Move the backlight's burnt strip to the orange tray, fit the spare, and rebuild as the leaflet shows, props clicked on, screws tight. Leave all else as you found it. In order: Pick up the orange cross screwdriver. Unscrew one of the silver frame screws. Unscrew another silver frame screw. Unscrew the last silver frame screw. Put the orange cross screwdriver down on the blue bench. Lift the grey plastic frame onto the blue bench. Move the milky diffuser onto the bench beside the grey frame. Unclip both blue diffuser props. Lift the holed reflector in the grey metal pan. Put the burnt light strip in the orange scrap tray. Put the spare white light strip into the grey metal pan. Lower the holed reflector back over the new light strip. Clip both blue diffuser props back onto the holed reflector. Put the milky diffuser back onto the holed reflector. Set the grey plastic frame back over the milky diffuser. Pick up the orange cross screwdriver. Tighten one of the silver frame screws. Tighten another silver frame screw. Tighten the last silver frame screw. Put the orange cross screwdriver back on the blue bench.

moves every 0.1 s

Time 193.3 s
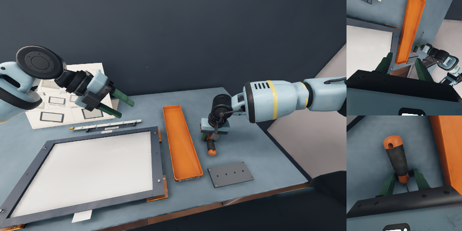C545 R547624330500600500400500510057e609535300 L462573325559580510579440514061e380550264 E490545

R500488499 L510547482495499528500
R500475499 L510548482495500528500e524491523
R505461500500498500500 L509545483495500527500
R514454501500496500500 L508540484496500525500
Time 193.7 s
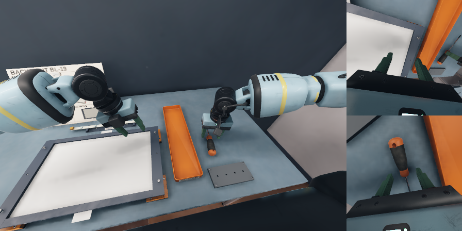C545 R548614330500600501400500509062e612530298 L466593317521598504596478517061e390546273 E490545

R534467503499492500500 L506530487497500519500
R552485506499488500500e534500471 L504520491498500513500
R559494507500487500500e535504468 L503510496499500507500
R555495506500488499500
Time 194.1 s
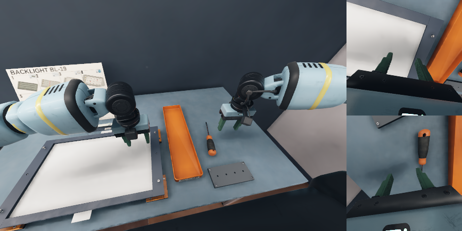C545 R564604332499600500400499496062e625529286 L468603313501600501599499517061e398547279 E490545

R542496504500490499500
R528498503500493499500
R514499502 L499500500
R505500501
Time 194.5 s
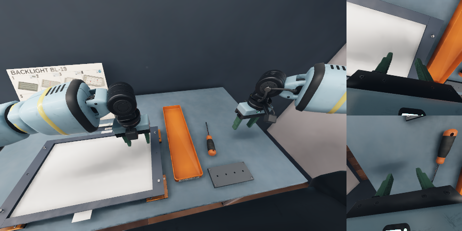C545 R580603333500600500402500483062e632532279 L468603313500600501599500517061e398547279 E490545

hold
R500500500500500500500
hold
hold
B500502500
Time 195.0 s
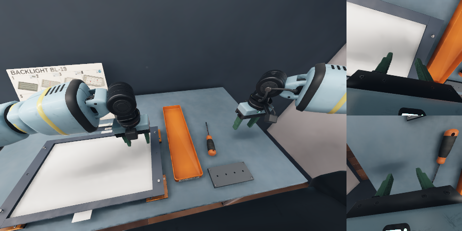C545 R580603333500600500402500483062e632532279 L468603313500600501599500517061e398547279 E490545

B500505500
B499508500
B499511500
B499515500
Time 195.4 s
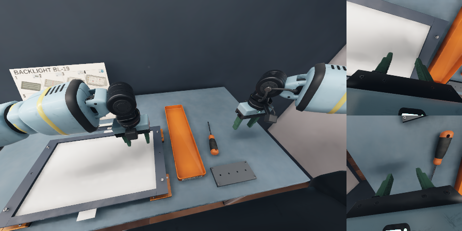C545 R580603333500600500402500483062e633532279 L467603313500600501599500517061e399547279 E490545

B498518500
B498521500
B498524500
B498526500
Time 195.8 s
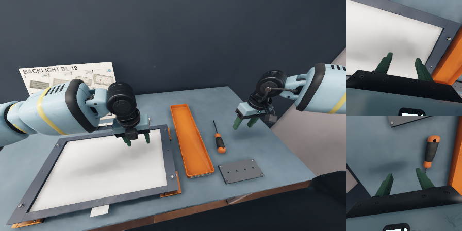C545 R580603333500600500402500483062e633532279 L468603313500600501599500517061e399547280 E490545

B497529500
B497531500
B497533500
B497534500
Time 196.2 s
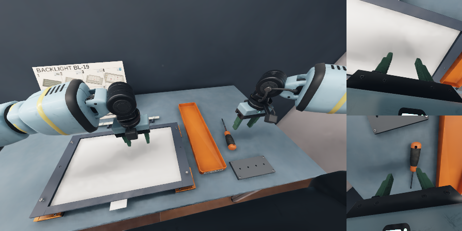C545 R580603333500600500402500483062e634532279 L468603313500600501599500517061e400547280 E490545

B497536501
B497537501
B497538500
B497539500
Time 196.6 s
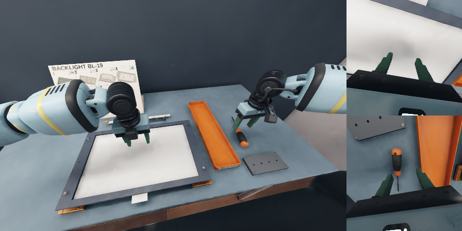C545 R580603333500600500402500483062e634532279 L468603313500600501599500517061e400547280 E490545

B497539500
B497539500
B496539500
B496538500
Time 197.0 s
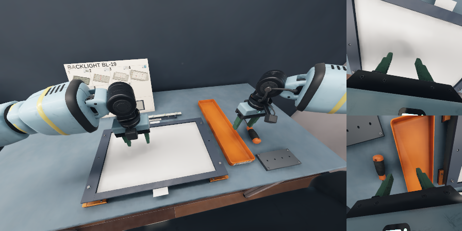C545 R580603333500600500402500483062e632532278 L468603313500600501599500517061e398547279 E490545

B497537500
R500500500 B497536500
B497534500
B497533500
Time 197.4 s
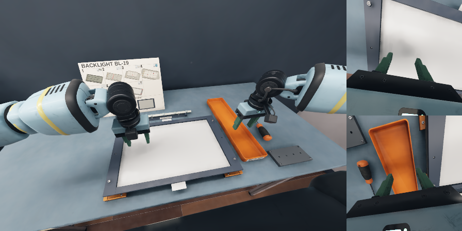C545 R580603333500600500402500483062e634532279 L468603313500600501599500517061e400547280 E490545

B498531500
B498529501
B498526501
B498523500
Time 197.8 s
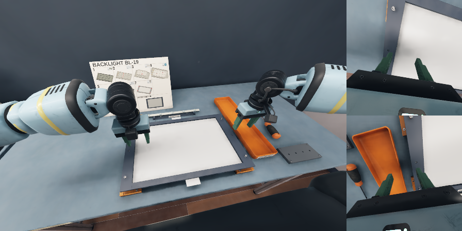C545 R580603333500600500402500483062e634532279 L468603313500600501599500517061e400547279 E490545

B498520500
B498518500
B498515500
B499512500
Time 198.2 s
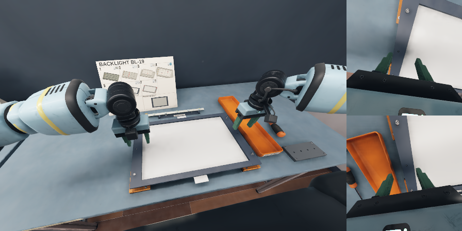C545 R580603333500600500402500483062e633532279 L468603313500600501599500517061e399547279 E490545

B500508500
B500505500
hold
hold
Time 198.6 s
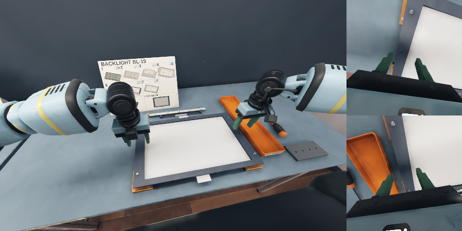C545 R580603333500600500402500483062e632532279 L468603313500600501599500517061e398547279 E490545

R499508497500501500496 L497508499500501500497
R497517494 L495518499
R497522495500501500500 L495523499499501500500
R499521499 L498522500
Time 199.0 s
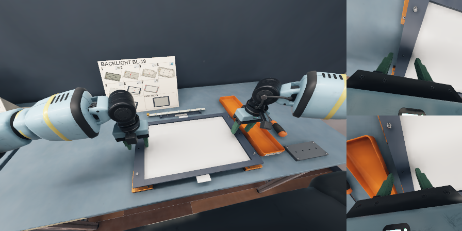C545 R579610332500600500401500484058e632534279 L466610313500600500599500516058e397550278 E490545

R500518500e499509502 L500518501
R501513500e500509501 L501513500
R500507500e500506501 L500507500
hold
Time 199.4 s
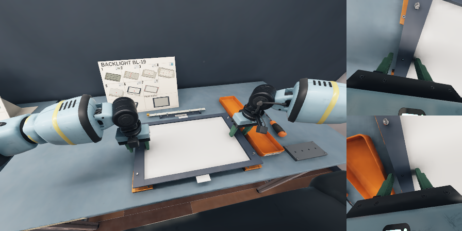C545 R579615332500600500401500484058e632537280 L466615313500600500599500516058e397553278 E490545

hold
hold
L500502500
L500503500
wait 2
R500502500500500500460 L500503500500500501460
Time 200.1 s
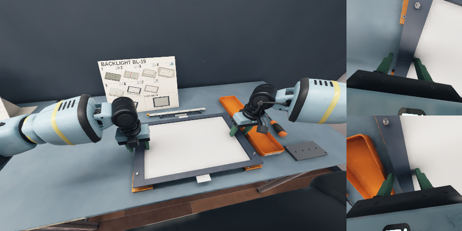C545 R579615332500600500401500484058e632537280 L466615313501600500599499516058e397554278 E490545

R500501500500500500460 L500503500500500501460
R501501500500500500460 L498503500500500501460
R500501500500500500460 L499503500500500501461
hold
hold
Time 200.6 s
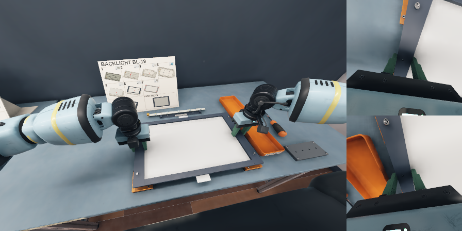C545 R580615332499600500401499484038e632537280 L466615313500600500599500516038e397554278 E490545

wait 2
R499499500 L499501500
R499497500 L499499500
R499495500 L499496500
R500494500 L500494500
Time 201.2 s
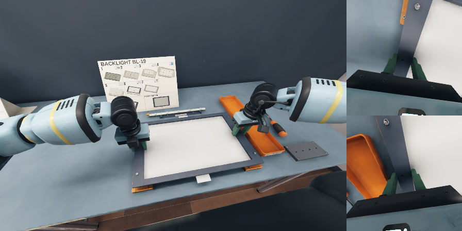C545 R580613332499600500401500484038e632537279 L466614313501600500599499516038e397553278 E490545

R500494499 L500494499
R500495500 L500495499
R500497500 L499497500
hold
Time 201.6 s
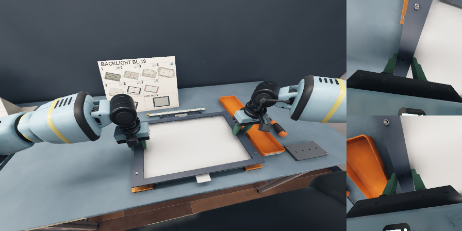C545 R580612331499600500401499484038e633537279 L466612313500600500599500516038e397552278 E490545

hold
hold
R495489499 L495489499
R487479498 L486480497
R467483494 L467484494e475487483
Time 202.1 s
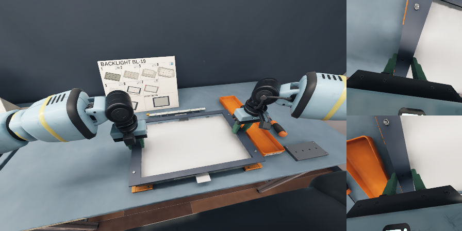C545 R578609331499600500401499484038e632535279 L464609312500600500599500516038e394550277 E490545

R449494491 L448495492e463492471
R438499490 L438499490e459497463
R436500490 L437500490e461498459
R437500489 L437500489e465498457
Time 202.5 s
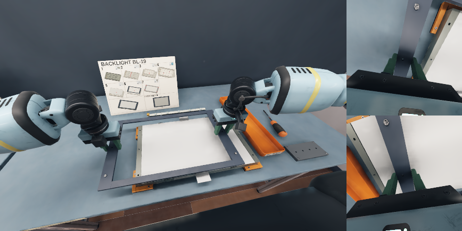C545 R553606327500600500401500485038e619531293 L439607308501600500599499515038e378548261 E490545

R437500489 L438499490e469497457
R437500489e449494529 L437500490e473498456
R437500489e446494525 L437500490e478498458
R436499489e443496521 L437499490e483497461
